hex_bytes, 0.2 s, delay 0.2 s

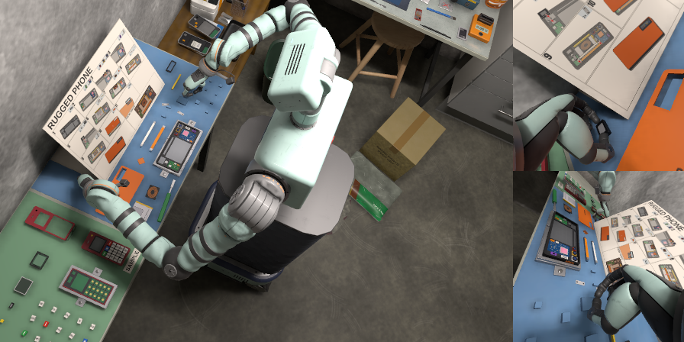R 30 1435 841, -1 100 0, -89 -1 -46, 0, tips 15 32 89, 17 46 90, 5 38 53. L -270 1494 498, -1 100 0, 75 1 -66, 10, tips 14 -23 91, 14 -55 92, 5 -36 62. Base. Camera 2297, 16 92 37, 98 -17 0

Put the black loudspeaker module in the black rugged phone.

800800800800800800FFF8027F28167FA8108208008007E88018007DD800800800E837FF7E87F98008008008008007ED800800800
